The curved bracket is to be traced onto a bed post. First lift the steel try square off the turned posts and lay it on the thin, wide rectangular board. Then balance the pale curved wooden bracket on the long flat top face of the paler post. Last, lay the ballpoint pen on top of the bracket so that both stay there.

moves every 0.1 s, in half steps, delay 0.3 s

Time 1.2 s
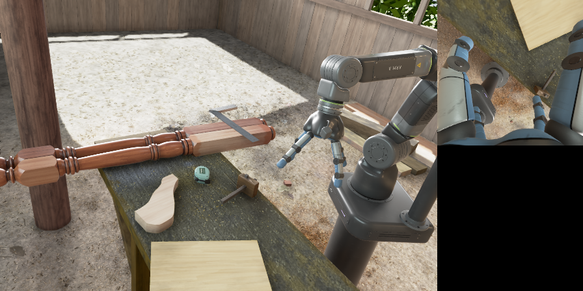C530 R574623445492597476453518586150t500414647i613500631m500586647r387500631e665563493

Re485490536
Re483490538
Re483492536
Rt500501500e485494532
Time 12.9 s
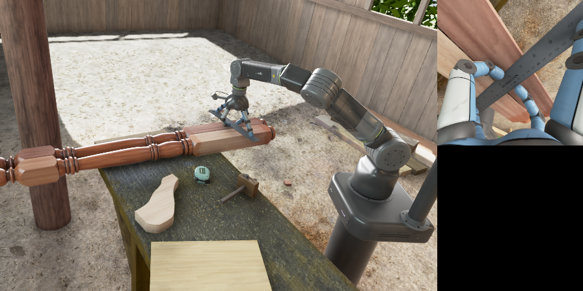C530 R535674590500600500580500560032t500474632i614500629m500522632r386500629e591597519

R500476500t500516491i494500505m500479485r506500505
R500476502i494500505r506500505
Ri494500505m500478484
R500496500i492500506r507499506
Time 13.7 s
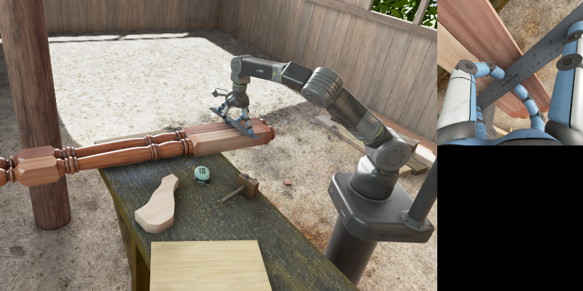C530 R535671590500600500580500560030t500476634i609500634m500522633r390500633e592596519

R496440478504512506500
R497416458508518516500
R493410440510522522500e553440423
R493420422510526528500e565438409
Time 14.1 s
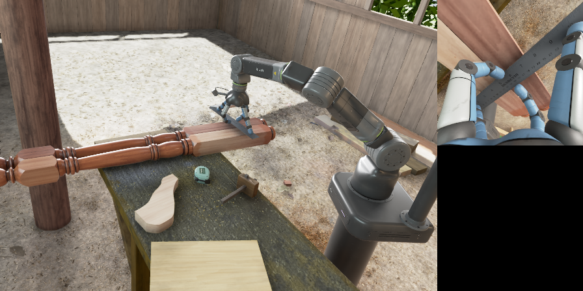C530 R535666588499600501582501557030t500476634i608500635m500522633r391500634e593594517

R489436410508528530500
R490454396504530530500
R486468388498532528500
R486482382490536520500
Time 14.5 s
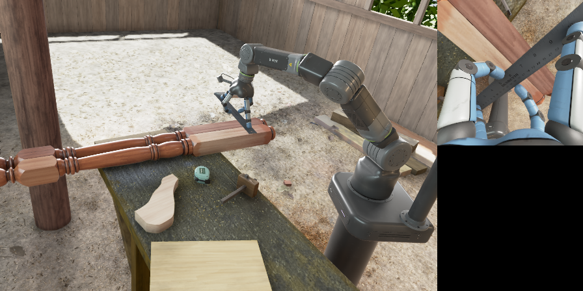C530 R533652575483598508589512544030t500476634i608500635m500522633r391500634e604583502

R484492378484538512500
R482498378482538506500
R482498382480538504500
R484502384480540504500t500509496m500488494r505500503
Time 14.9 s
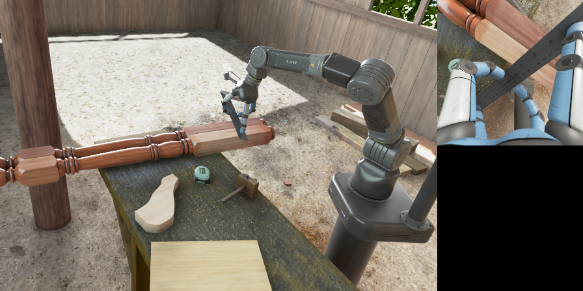C530 R530647554471595509594526522030t500476634i608500635m500522633r391500634e616578488

R484500388480540504500t500505501i498500501m500496502
R486502396482536502500t500495509i513500489m500508513r487500489
R491500436488524502500t500497507m500506510r486500489
R496500472494510500500t500500505i512500490m500503508
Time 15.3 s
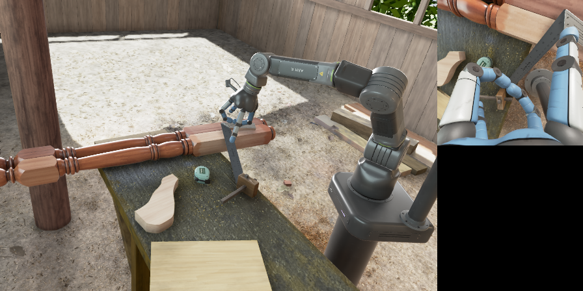C530 R527647532470595504595530494000t500490626i601500640m500504622r400500640e621580478

Rt500503502m500498503
Rt500505500m500496501
R500500500500500500500t500504500m500496500
Rt500495506i497500503m500506506r503500502
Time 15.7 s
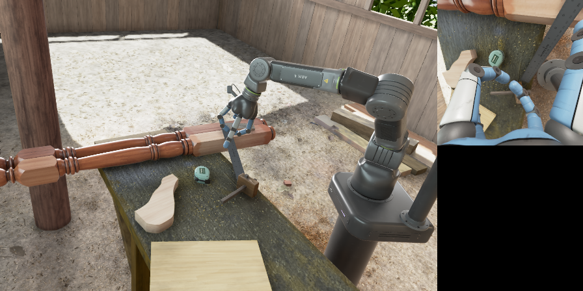C530 R526647524470595503594530483003t500489633i614500630m500508633r386500630e622581474

Rt500476516i489500509m500526515r511500509
Rt500446517i479500515m500555518r521500514
Rt500436509i475500515m500568509r524500515
Rt500449499m500556499r519500510
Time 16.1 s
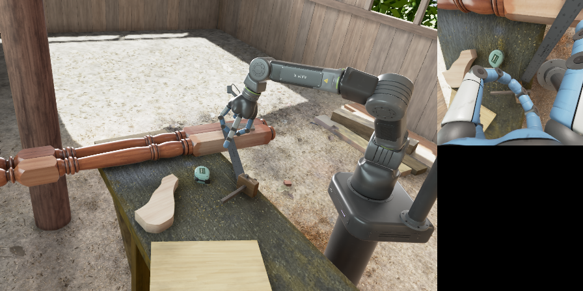C530 R526647524470595503594530483012t500484640i611500632m500513639r389500632e622581474

Rt500471495m500534494
Rt500488496
Rt500495498
Ri499500500
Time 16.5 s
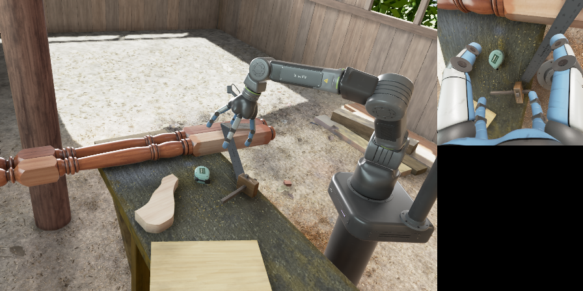C530 R526647524470595503594530483145t500419648i588500646m500580649r412500646e622581474

hold
R502502502502498500500t500507500i496500500m500497500r504500500
R508508514506486498500t500512500i491500500m500491500r509500500
R514516526512474494500t500512500i488500500m500489500r512500500
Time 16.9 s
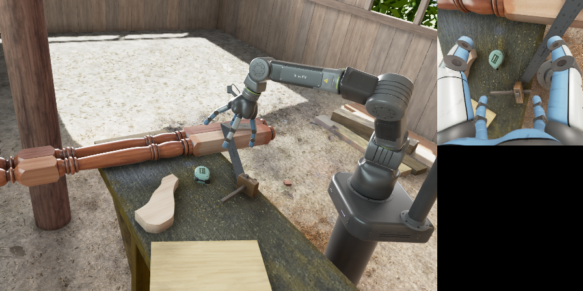C530 R526647524470595503594530483150t500414646i586500647m500586647r414500647e622581474

R515520534516466492500t500509500i489500500m500489500r511500500
R516520530518464492500t500506500i489500500m500490500r511500500
R514518528518462492500t500505500i489500500m500490500r511500500
R512516526518462492500t500504500i489500500m500490500r511500500
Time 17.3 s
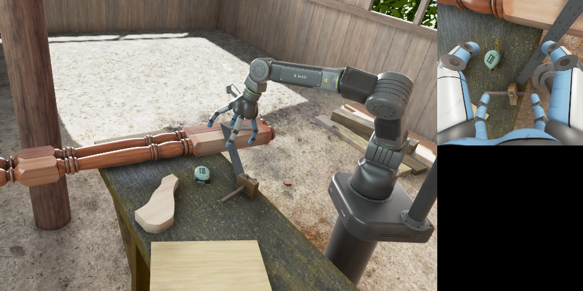C530 R528649528472596505596528497131t500427647i574500647m500574647r426500647e622580476

R512514524518462490500t500505500i489500500m500490500r511500500
R512514522518462490500t500507500i489500500m500490500r511500500
R510516522518462490500t500508500i489500500m500489500r511500500
R510516522516462488500t500508500i489500500m500489500r511500500
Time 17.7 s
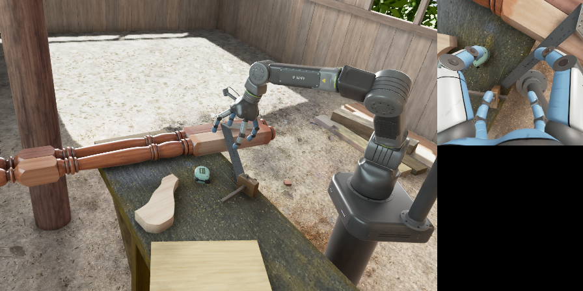C530 R530653533475596509595522523113t500433647i561500647m500563647r439500647e621579478

R510516522516462488500t500508500i495500500m500489500r505500500
R510516522516462488500t500508500i495500500m500495500r505500500
R510518520516462488500t500508500i497500500m500496500r504500500
R508520520516462488500t500500499i498500499m500498499r502500499
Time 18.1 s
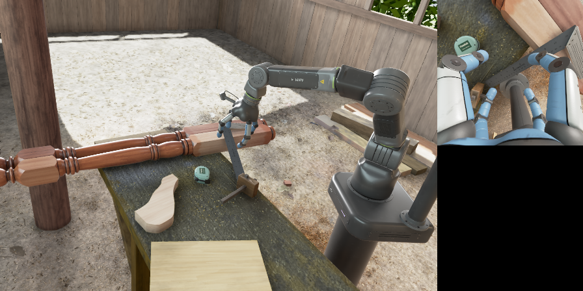C530 R532655537479597514587512548091t500443647i549500647m500550647r450500647e621579479

R508522522514462486500t500507499i487500498m500487498r513500498
R506524520514462486500t500503500i499500500m500499500r501500500e484512496
R506528522514462486500t500505500e478520490
R504532520514464486500e478520490
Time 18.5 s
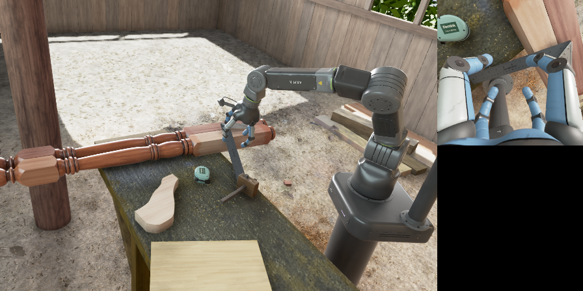C530 R534659541483597519573500568080t500449646i545500646m500545646r455500646e620579481

R502538520510470488500e478516500
R498540516506478492500
R498528510504488496500
hold
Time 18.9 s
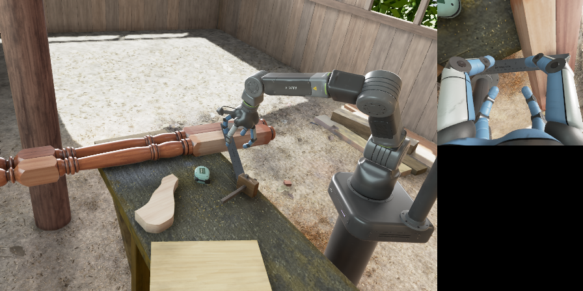C530 R534665545486596524555488582076t500453646i546500647m500546647r455500647e616582480

R500502500
hold
hold
R498520506
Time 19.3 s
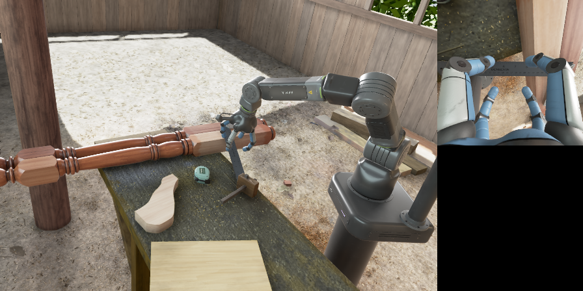C530 R534668546486596525550485585076t500453646i546500647m500546647r454500647e614583480

R496538510
R494548512
R494542510
R496526506
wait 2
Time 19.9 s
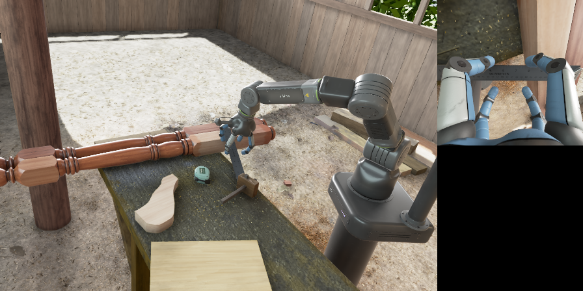C530 R533675548487596525551485585076t500453646i546500647m500546647r454500647e611585481

hold
Rt500502501i497500500m500497500r503500500
Rt500508501i491500500m500491500r509500500
Rt500512500i488500500m500488500r512500500
Rt500513500i487500500m500487500r512500500
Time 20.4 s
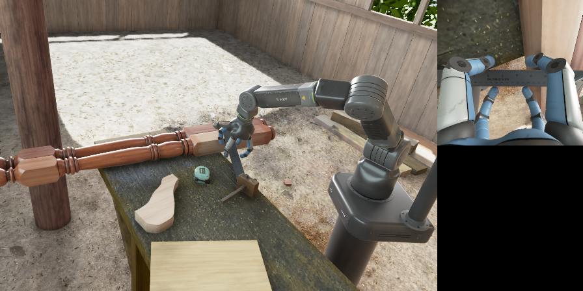C530 R533677549486596525551485585076t500454646i546500647m500546647r455500647e610586481

Rt500507500i495500500m500495500r505500500
Rt500507497i490500496m500490496r510500496
Rt500515493i478500490m500477490r523499490
Rt500523489i467501483m501467483r534499483
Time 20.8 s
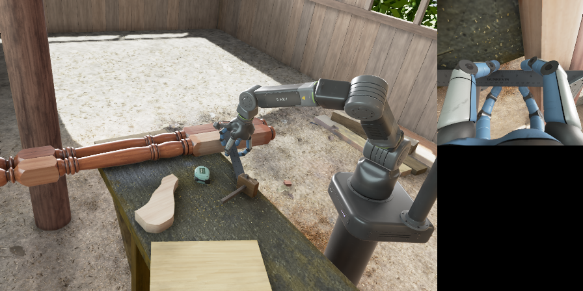C530 R533677549486596525551485585053t500465647i535500647m500535647r465500647e610586481

R500496502i473502487m502472486r528498486
R500486500t500515495i481501492m501480491r520499491
R500474500i493501500m501490499r511498498
R500478498t500503501i499501504m500497502r505499501
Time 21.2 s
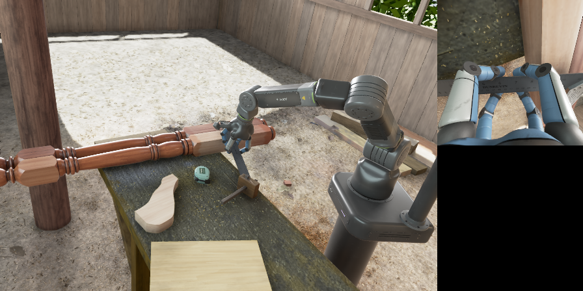C530 R533677549486596525551485585014t500482639i511499636m499512637r488502637e610586481

R500486500t500499503i504501505m499500503r501499502
Rt500498504i506501505m499502503r499499503
Rt500497504i507501505m499504503r497499503
Rm499504503r497499503
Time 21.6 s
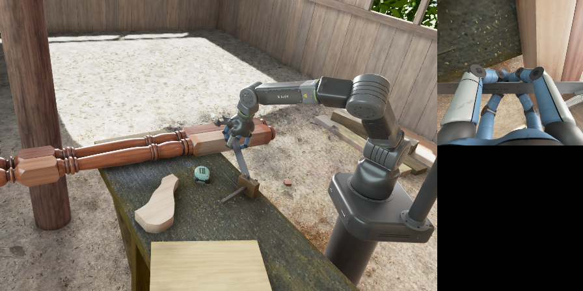C530 R533674549487596525551485585008t500486640i508499639m500510640r489500640e611585481

R500500500i502501502r499499501
R500502502t500501499i498500499m500499500r501500499
R500504502i497500497m501498498
R500508502t500500499i499500498m501499498r501500499
